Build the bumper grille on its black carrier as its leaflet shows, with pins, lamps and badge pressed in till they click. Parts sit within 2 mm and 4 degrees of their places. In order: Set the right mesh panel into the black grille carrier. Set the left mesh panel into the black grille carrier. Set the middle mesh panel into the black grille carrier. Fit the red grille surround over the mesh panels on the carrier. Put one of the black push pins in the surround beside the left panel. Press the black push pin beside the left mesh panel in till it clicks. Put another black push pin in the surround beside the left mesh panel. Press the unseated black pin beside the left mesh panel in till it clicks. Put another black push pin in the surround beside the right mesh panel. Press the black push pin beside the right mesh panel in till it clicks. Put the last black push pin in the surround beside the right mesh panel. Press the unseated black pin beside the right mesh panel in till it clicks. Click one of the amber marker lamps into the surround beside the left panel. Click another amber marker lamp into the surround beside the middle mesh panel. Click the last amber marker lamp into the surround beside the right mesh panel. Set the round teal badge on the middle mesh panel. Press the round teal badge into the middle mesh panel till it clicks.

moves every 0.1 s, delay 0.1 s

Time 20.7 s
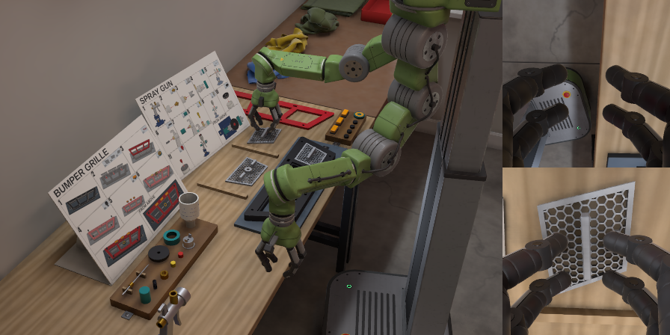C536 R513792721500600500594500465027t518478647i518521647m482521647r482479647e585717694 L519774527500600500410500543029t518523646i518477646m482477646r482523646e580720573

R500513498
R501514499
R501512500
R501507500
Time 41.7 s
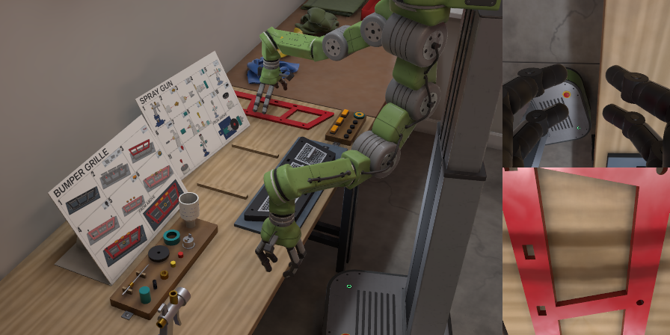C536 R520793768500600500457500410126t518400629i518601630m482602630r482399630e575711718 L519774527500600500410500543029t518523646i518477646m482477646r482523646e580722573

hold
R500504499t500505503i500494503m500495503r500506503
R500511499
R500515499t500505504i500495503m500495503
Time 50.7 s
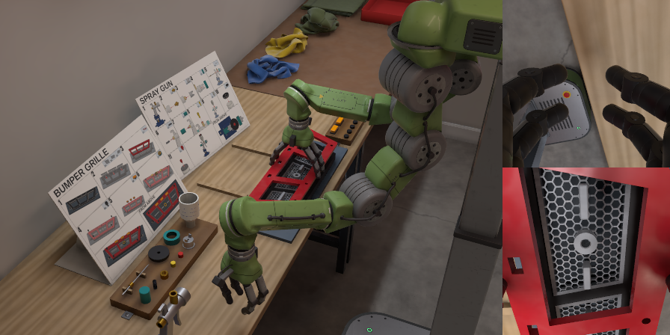C536 R537783646501600501590499457126t518421644i518577645m482577645r482422644e611719628 L495774499500600500424500565029t518523646i518477646m482477646r482523646e566722527

R502502501
hold
hold
hold
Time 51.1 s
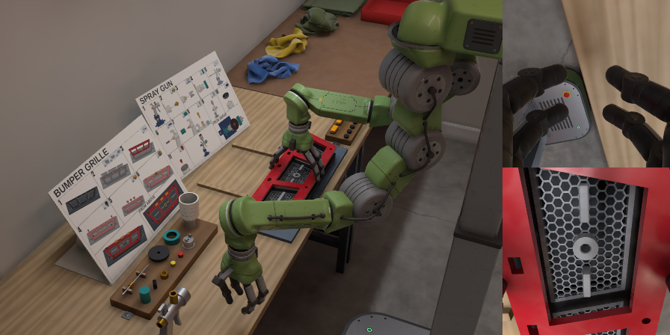C536 R537786646501600500590499457126t518421644i518577645m482577645r482422644e611719628 L495774499500600500424500565029t518523646i518477646m482477646r482523646e566722527

hold
R501499501i500455507m500452507r500551507
R501499502
hold
hold
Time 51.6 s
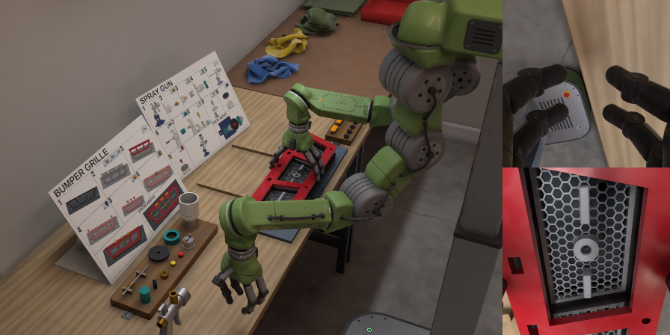C536 R537786647501600500590499457126t518421644i518577645m482577645r482422644e611719628 L495774499500600500424500565029t518523646i518477646m482477646r482523646e566722527

hold
R501501501
R501504502
R501505502
R500504501
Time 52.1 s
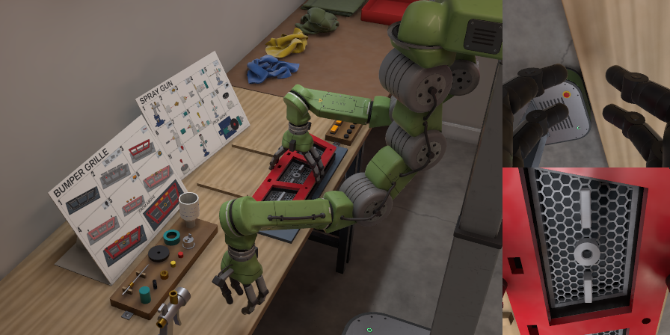C536 R537788647501600500590499457126t518421644i518577645m482577645r482422644e611720628 L495774499500600500424500565029t518523646i518477646m482477646r482523646e566722527

R501502500
hold
hold
hold
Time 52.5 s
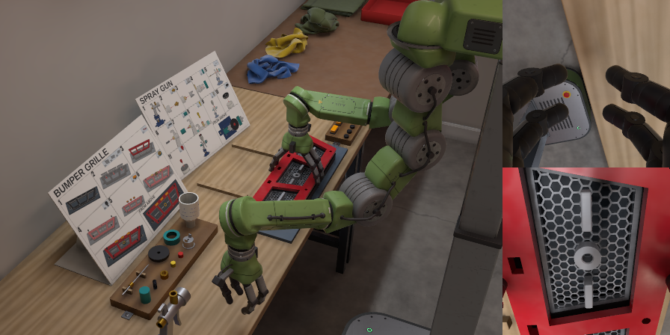C536 R537789647501600500590499457126t518421644i518577645m482577645r482422644e611720628 L495774499500600500424500565029t518523646i518477646m482477646r482523646e566722527

R500500501501501501500
R500502501
R500503500
R501503500t500525506r500552507
R501504501
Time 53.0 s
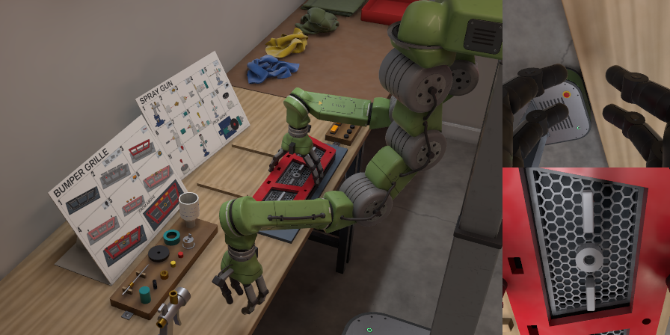C536 R536790647500600501590500456126t518422644i518577645m482577645r482422644e611720628 L495774499500600500424500565029t518523646i518477646m482477646r482523646e566722527

R501505501
R501502500
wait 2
R501501500t500512504i500478506m500476507r500526507
Rt500501500i500500501m500500501r500501500
Rt500499500i500501499m500501499r500499499
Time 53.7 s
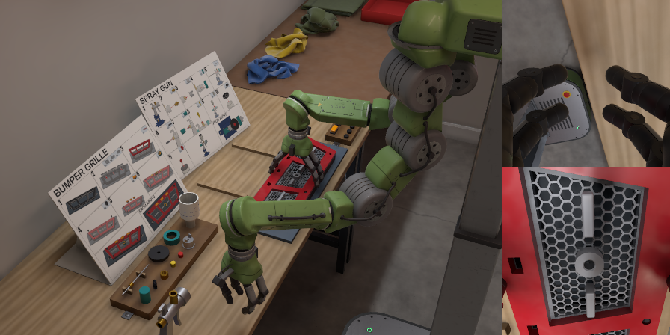C536 R536792647500600501590500457126t518421643i518578644m482578645r482421644e611721629 L495774499500600500424500565029t518523646i518477646m482477646r482523646e566722527

R501500500t500499500i500501499m500501499r500499499
Rt500498500i500501499m500501499r500498499
Rt500498499i500502499m500502499r500498499
Rt500492494i500509494m500507494r500492494
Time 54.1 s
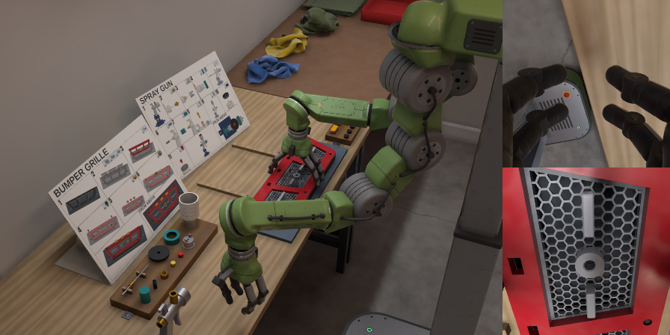C536 R536792647500600501590500457126t518419643i518580643m482581643r482419642e611721628 L495774499500600500424500565029t518523646i518477646m482477646r482523646e566722527

Rt500491493i500511492m500510493r500489493
Rt500494495i500508494m500507495r500492495
Ri500502498m500503498r500498498
Ri500499501r500501501
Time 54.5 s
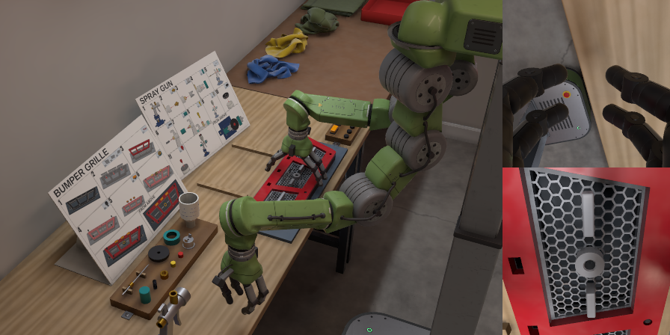C536 R536792647500600501590501456126t518410636i518590636m482589637r482410636e611721628 L495774499500600500424500565029t518523646i518477646m482477646r482523646e566722527

Rt500501501r500501501
R501494500
R501484500
R501478500
R502480501
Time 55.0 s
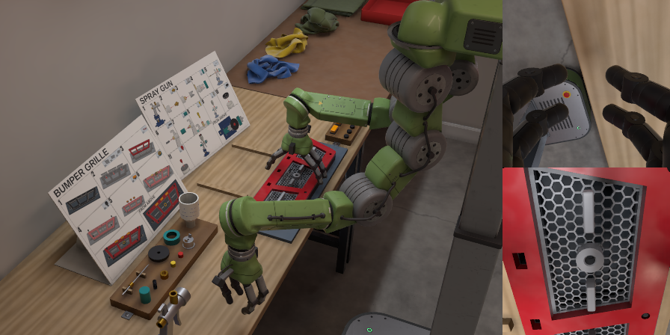C536 R536789647500600501590501456126t518411637i518589637m482589637r482411637e611720628 L495774499500600500424500565029t518523646i518477646m482477646r482523646e566722527

R501486501499500500500
R501494500
hold
hold
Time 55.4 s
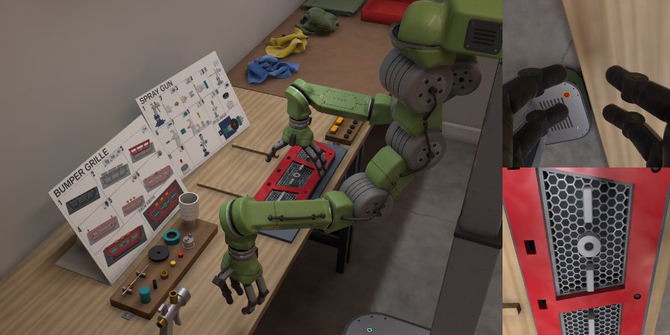C536 R536783647500600500590501456126t518411637i518589637m482589637r482411637e612719628 L495774499500600500424500565029t518523646i518477646m482477646r482523646e566722527

hold
Rt500501500m500499500r500501500
Rt500504503i500496503m500496503r500505503
Rt500509506i500491506m500491506r500509506
Rt500513508i500487508m500487508r500512508
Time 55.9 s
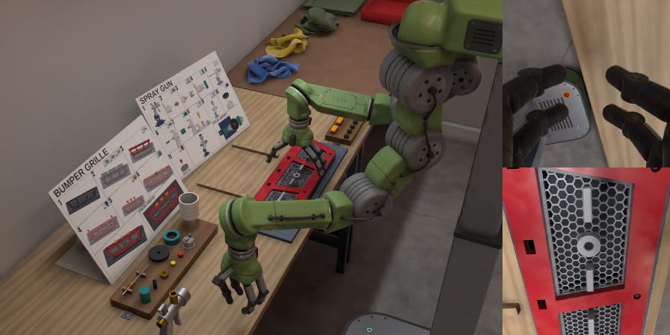C536 R536783647500600500590500456126t518414639i518587639m482587638r482414639e612719628 L495774499500600500424500565029t518523646i518477646m482477646r482523646e566722527

Rt500511507i500489507m500489507r500511507
hold
Rt500502501
hold
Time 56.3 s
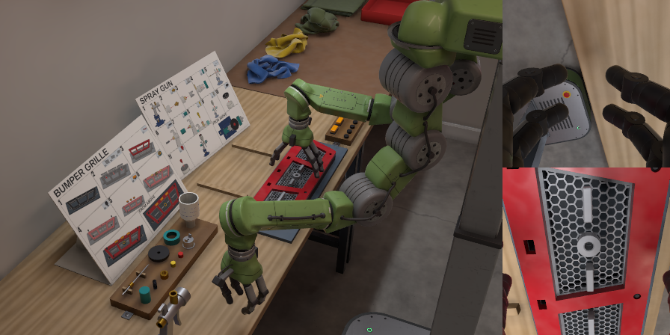C536 R536783647500600500590500456126t518426647i518576646m482576646r482424646e612719628 L495774499500600500424500565029t518523646i518477646m482477646r482523646e566722527

hold
R505496506t500505500i500494500m500494500r500506500
R510493512t500511500i500488500m500488500r500511500
R515493518t500511500i500489500m500488500r500511500
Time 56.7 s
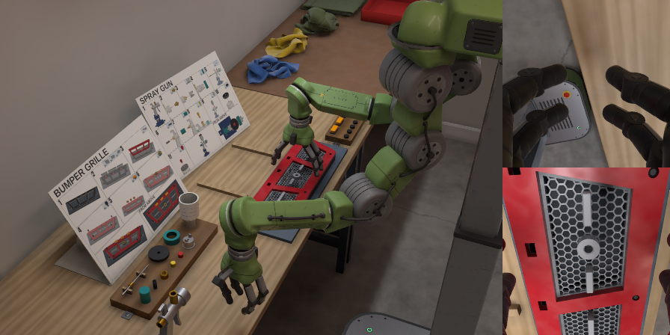C536 R537782649499600500590501457125t518430647i518570647m482570647r482430647e612719628 L495774499500600500424500565029t518523646i518477646m482477646r482523646e566722527

R520496523t500509500i500490500m500489500r500510500
R522497527t500506500i500490500m500489500r500510500
R523498528t500505500i500490500m500489500r500510500
R523498529t500505500i500490500m500489500r500510500e508495501 Le500501500
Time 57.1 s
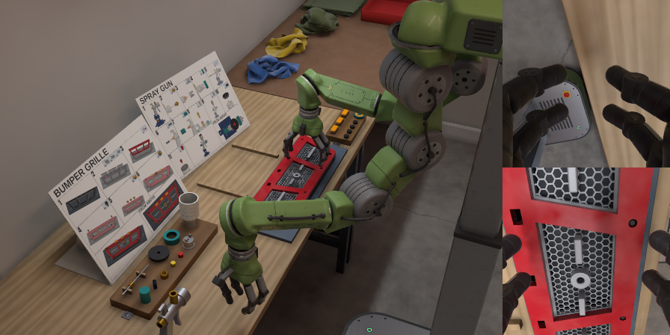C536 R546780659499600500590501456098t518442647i518556647m482555647r482444647e617718629 L495774499500600500424500565029t518523646i518477646m482477646r482523646e566722527

R523499529501499499500t500507500i500490500m500489500r500510500
R523500528t500508500i500489500m500488500r500511500
R523501528t500508500i500489500m500488500r500511500
R523500528500500500500t500508500i500489500m500488500r500511500
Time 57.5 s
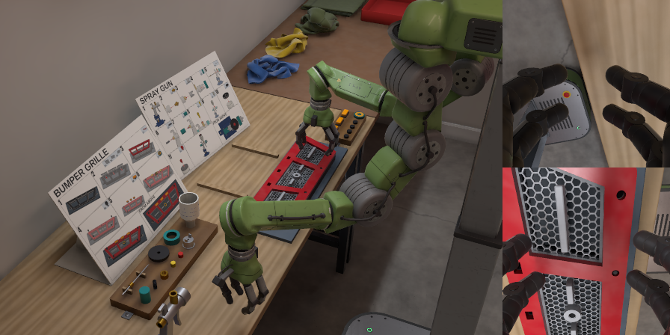C536 R555780672500600500590500457077t518450647i518544647m482541647r482456647e620717629 L495774499500600500424500565029t518523646i518477646m482477646r482523646e566722527

R523500528t500508500i500488500m500488500r500512500
R523501528t500509500i500488500m500488500r500512500
R523502528t500510500i500487500m500488500r500513500
R523502528t500512500i500492500m500494500r500508500
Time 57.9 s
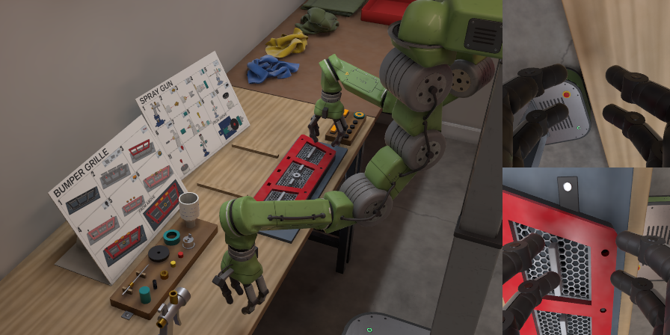C536 R565780684500600500590500457052t518461647i518530647m482527647r482470647e621717631 L495774499500600500424500565029t518523646i518477646m482477646r482523646e566722527

R522502528t500512500i500494500m500495500r500506500
R523503528t500513500i500496500r500504500
R523504528t500503499i500492498m500493498r500508498
R521505526t500510496i500481493m500482493r500519493
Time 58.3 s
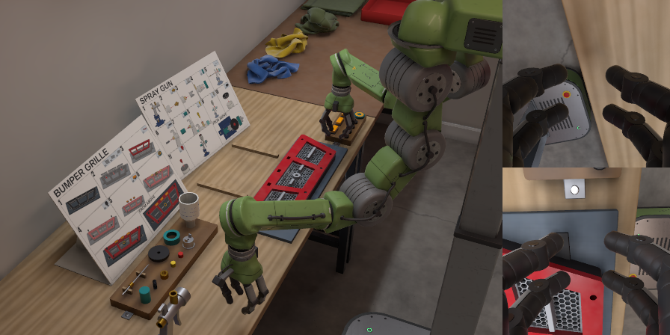C536 R575782697500600500590500457029t518477647i518522647m482521647r482478647e620716634 L495774499500600500424500565029t518523646i518477646m482477646r482523646e566722527

R520507524t500503499i500496499m500497499r500504499
R516510519501499499500t500510498i500492497m500492497r500508497
R511511514t500498502i500510503m500510503r500490503
R507511507m500509503
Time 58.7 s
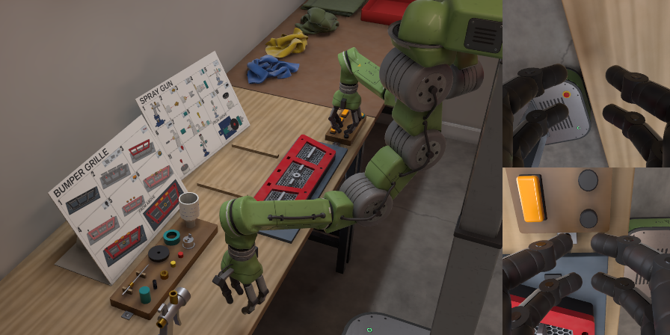C536 R582786706500600500591500458011t518484645i518511644m482511643r482489644e620717639 L495774499500600500424500565029t518523646i518477646m482477646r482523646e566722527

R503510502
R501506499
hold
hold
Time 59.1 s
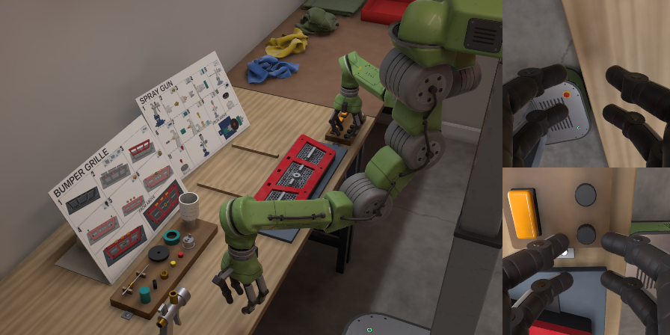C536 R583789707501600500591500458024t518479646i518520646m482520647r482480646e619718640 L495774499500600500424500565029t518523646i518477646m482477646r482523646e566722527

hold
R500505499500501501500
R500511499
R501512499
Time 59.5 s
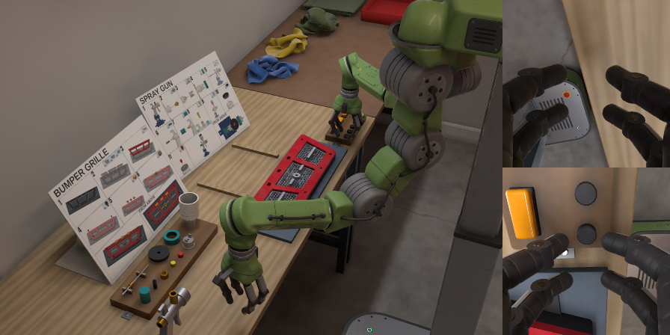C536 R583790707500600500591500458024t518479647i518520646m482520647r482480646e619718640 L495774499500600500424500565029t518523646i518477646m482477646r482523646e566722527

R501510500
R501506500
hold
hold
Rt500504500i500496500m500495500r500504500
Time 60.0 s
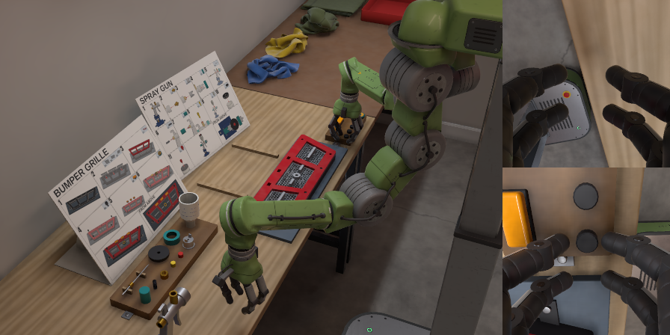C536 R583794707500600500590500457024t518480646i518520646m482520647r482480646e619719640 L495774499500600500424500565029t518523646i518477646m482477646r482523646e566722527

hold
Rt500505500m500495500r500504500
Rt500505500i500496500m500495500r500504500
Rm500495500r500504500
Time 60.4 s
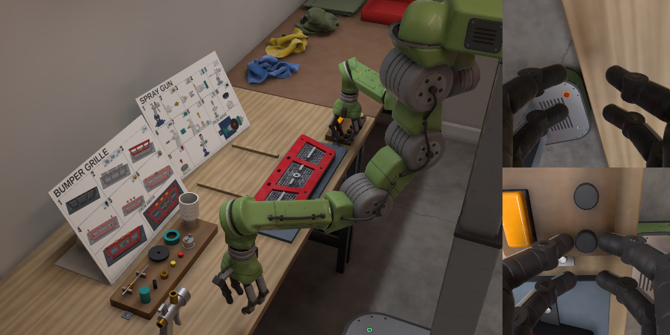C536 R583794707500600501590501457017t518484646i518517646m482515647r482484646e619719640 L495774499500600500424500565029t518523646i518477646m482477646r482523646e566722527

Rt500505500i500501500m500495500r500504500
Rt500499500i500501500m500495500r500504500
R502501499499500500500t500499500m500495500r500504500
Rm500494500r500504500
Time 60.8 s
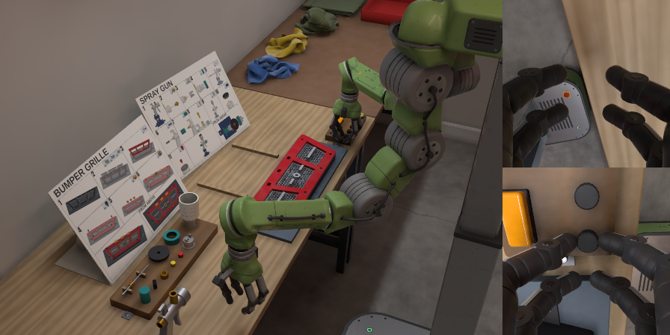C536 R583794707500600501590501457016t518486647i518518646m482510647r482488646e619719640 L495774499500600500424500565029t518523646i518477646m482477646r482523646e566722527

R501501499r500504500
Rr500505500
Rr500505500
Rt500504499i500495499m500494497r500505498
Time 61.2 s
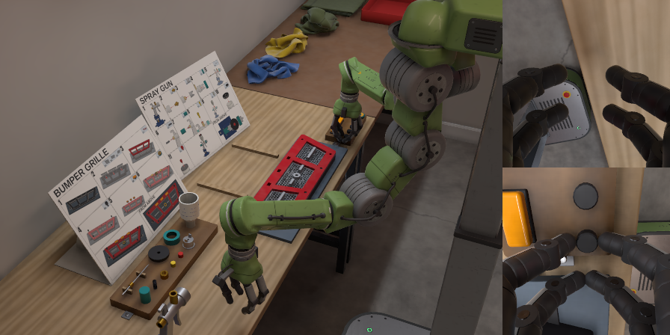C536 R583794707500600500590501457017t518485647i518517646m482506647r482492647e619719640 L495774499500600500424500565029t518523646i518477646m482477646r482523646e566722527

Rt500506498i500492498m500490496r500507496
R501499499t500506498
R502495499t500506498m500491496
R501491500t500505498i500495498m500493496r500506497
R501488500t500503499i500496498m500494497r500505498
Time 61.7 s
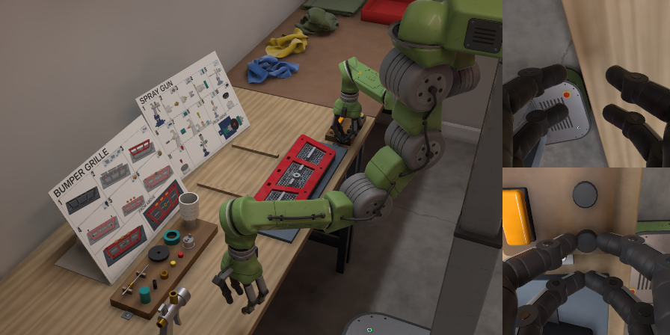C536 R583793707500600500590500457013t518486646i518516646m482504647r482492646e619719640 L495774499500600500424500565029t518523646i518477646m482477646r482523646e566722527

R501486499
R501485500
R499483498i500495499
R496480494
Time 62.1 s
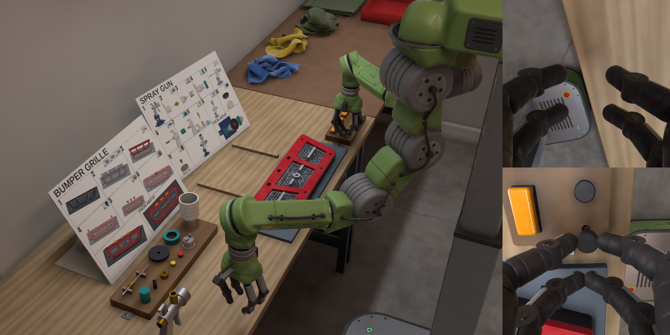C536 R583788707500600500590500457014t518486646i518516646m482504646r482492646e620718639 L495774499500600500424500565029t518523646i518477646m482477646r482523646e566722527

R488480484
R478483472
R471487462
R467491458
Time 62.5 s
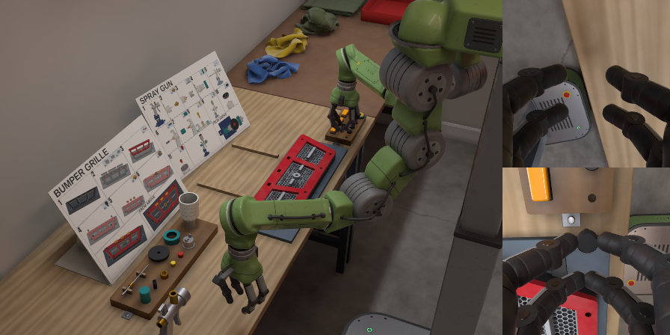C536 R577780700500600500590500457014t518486646i518516646m482504646r482492646e620716636 L495774499500600500424500565029t518523646i518477646m482477646r482523646e566722527

R466495458t500504499i500493498m500493497r500506498
R466497458m500492497r500507497
R467498458t500505498i500492497
R467498457r500508497
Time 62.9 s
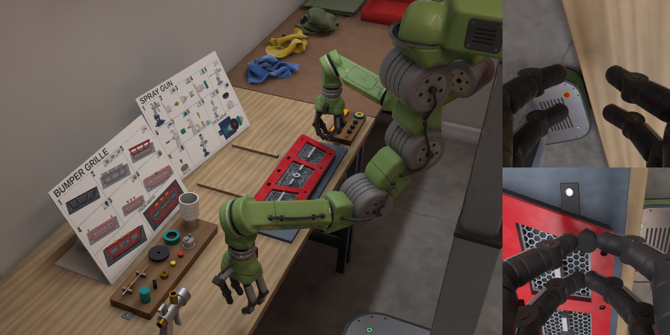C536 R563777682500600501590500457013t518486647i518516646m482504647r482492646e621716631 L495774499500600500424500565029t518523646i518477646m482477646r482523646e566722527

R466499457m500491496
R466499457
R466500457
R466500458e482498499
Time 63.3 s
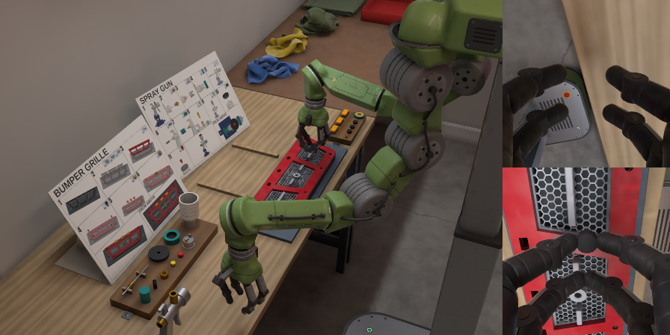C536 R550776665500600501590500457013t518486646i518516646m482504647r482492647e617717629 L495774499500600500424500565029t518523646i518477646m482477646r482523646e566722527

R466499458e479497498
R466500457e477498497
R467500457e474498495
R466499458
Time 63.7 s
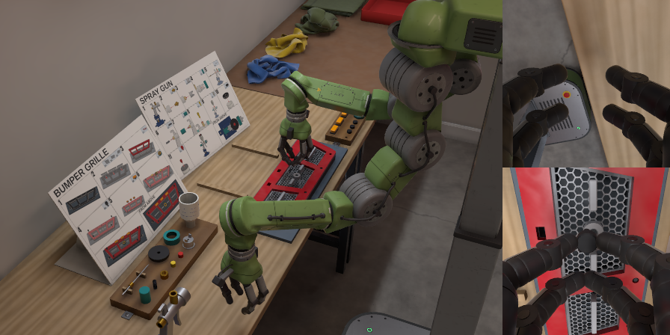C536 R533776644500600501590500457013t518486646i518516646m482504647r482492647e608716628 L495774499500600500424500565029t518523646i518477646m482477646r482523646e566722527

R466499458
R466499458
R466499458
R466499458
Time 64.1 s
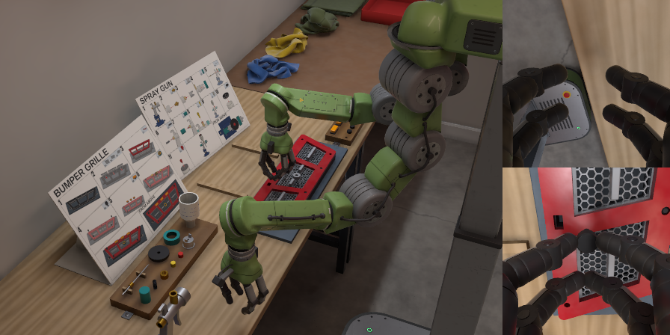C536 R518776626500600501590500457013t518486646i518516646m482504647r482492647e595714625 L495774499500600500424500565029t518523646i518477646m482477646r482523646e566722527

R468499459
R470498462
R477501471
R487505483
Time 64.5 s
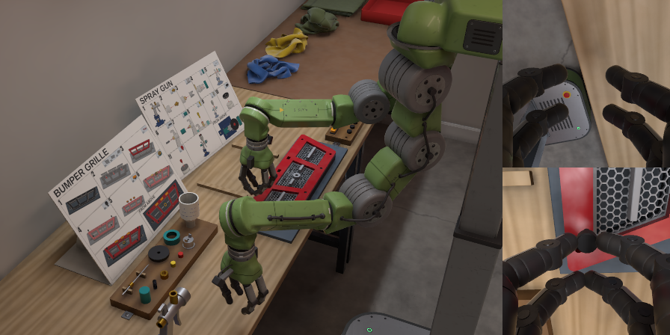C536 R505776610501600500590500457013t518486646i518516646m482504647r482492647e580709618 L495774499500600500424500565029t518523646i518477646m482477646r482523646e566722527

R495506493
hold
Ri500494498m500493497r500507497
Rt500503499i500496499m500494498r500506498
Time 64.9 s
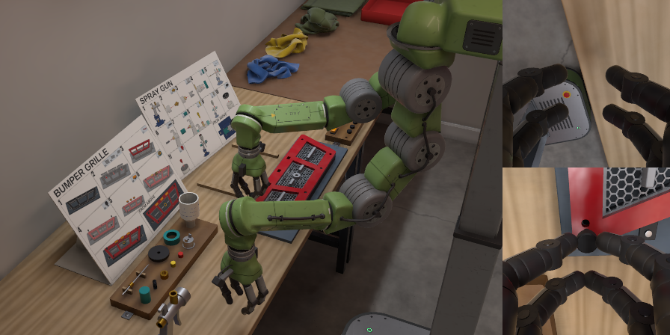C536 R499778603500600500590500457013t518486646i518516646m482504647r482492647e576707616 L495774499500600500424500565029t518523646i518477646m482477646r482523646e567722527

R501500500
R500502500i500495498
R500506500m500494497
R501509501
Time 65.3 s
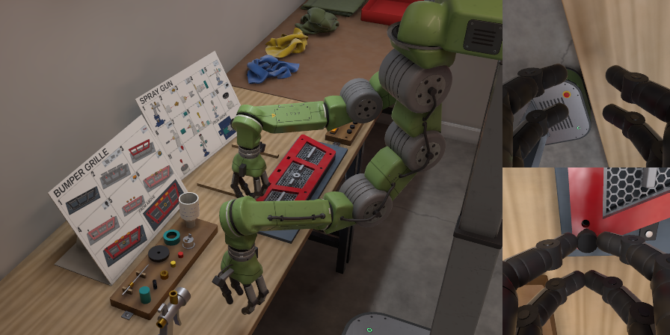C536 R499779603500600500590500457014t518486647i518516646m482504647r482492647e575707616 L495774499500600500424500565029t518523646i518477646m482477646r482523646e566722527

R501510501
R502507501
R502503501
hold
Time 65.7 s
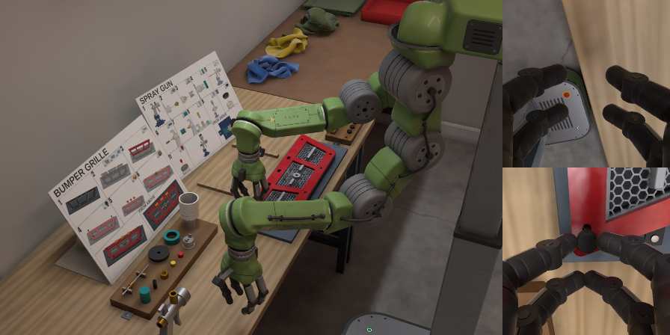C536 R499783603500600500590500457014t518486647i518516646m482504647r482492647e575708616 L495774499500600500424500565029t518523646i518477646m482477646r482523646e566722527

hold
R501500500
R501502500t500505498i500493497m500492496r500508496
R501504501
R501505501i500493498
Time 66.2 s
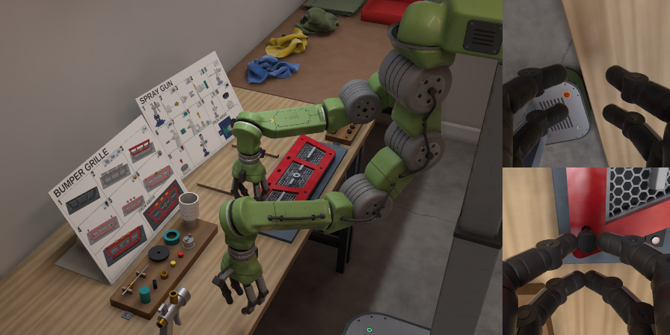C536 R499784603500600500590500457013t518486647i518516646m482504647r482492647e575708616 L495774499500600500424500565029t518523646i518477646m482477646r482523646e566722527

R501506500r500508497
R502507500m500492496
R502507501t500506498i500492498m500491496r500509497
R502507501t500507498i500490497m500489495r500511496
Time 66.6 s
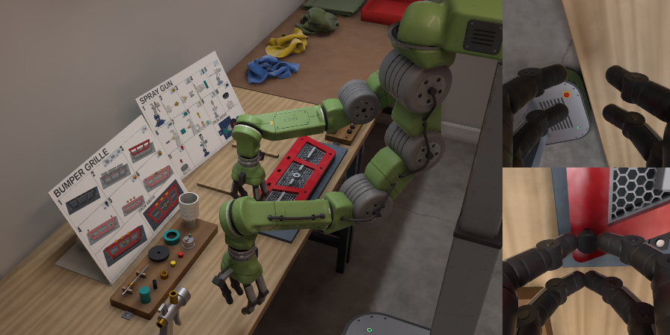C536 R499786603500600500590500457013t518487646i518516646m482504647r482492646e574708616 L495774499500600500424500565029t518523646i518477646m482477646r482523646e566722527

R502505501t500508497i500488496m500488494r500512494
Rt500509497i500486495m500486493r500514493
Rt500510496i500485494m500484492r500515492
Rt500511496i500483494m500483491r500516492
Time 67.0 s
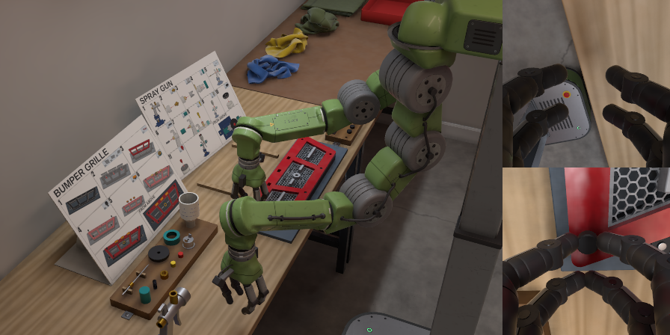C536 R499788603500600500590500457012t518487646i518516646m482504647r482493646e574708616 L495774499500600500424500565029t518523646i518477646m482477646r482523646e566722527

Rt500508497i500487496m500487494r500512495
Rt500503499i500496499m500495498r500504498
Rt500499500i500501500m500501500r500499500
Rt500498500i500501500m500501500r500499500
Rt500498500i500502500m500502500r500499500
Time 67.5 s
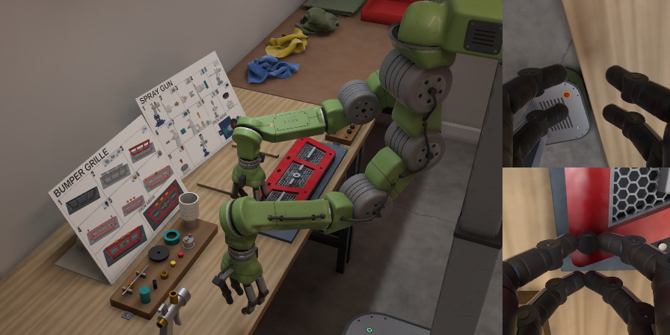C536 R499788603500600500590500457014t518487646i518517646m482505647r482492647e574708616 L495774499500600500424500565029t518523646i518477646m482477646r482523646e566722527

Rt500498500i500502500m500502500r500498500
R501499500500500500500t500495500i500506500m500507500r500493500
Rt500496500i500505500m500512500r500491500
Rt500499500i500502501
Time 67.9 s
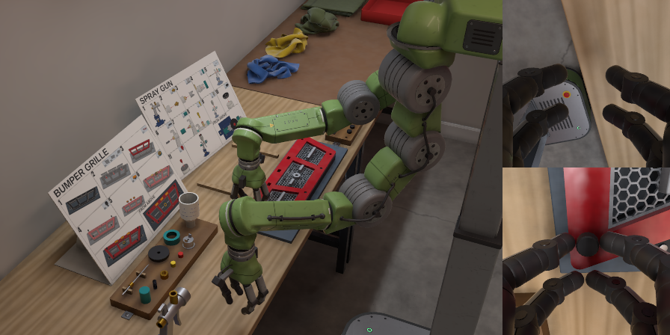C536 R499788603500600500590500457020t518483646i518520646m482508647r482489647e574708616 L495774499500600500424500565029t518523646i518477646m482477646r482523646e566722527

Ri500499501
R502498501i500497500
R502492500i500496500
R501487500
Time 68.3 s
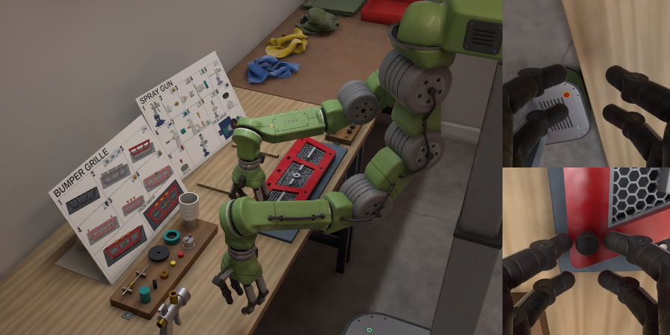C536 R499788603500600500590500457023t518482646i518521647m482518647r482482647e574708616 L495774499500600500424500565029t518523646i518477646m482477646r482523646e566722527

R502489500
R502494500
hold
R501499500
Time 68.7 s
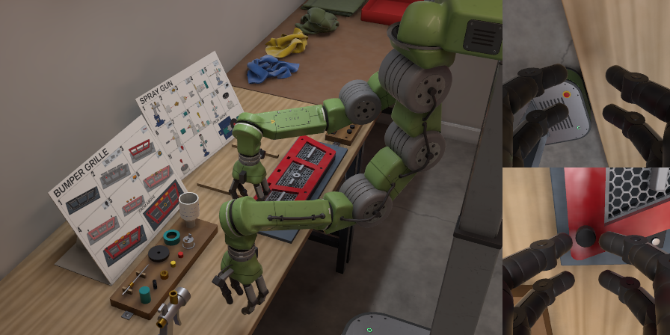C536 R500784603500600500590500457020t518482646i518518647m482518647r482482647e575708616 L495774499500600500424500565029t518523646i518477646m482477646r482523646e566722527

hold
hold
Rt500502500i500497500m500496499r500503500
R502500501t500505500i500495500m500494499r500505500
R502501501i500495500m500494500r500505500
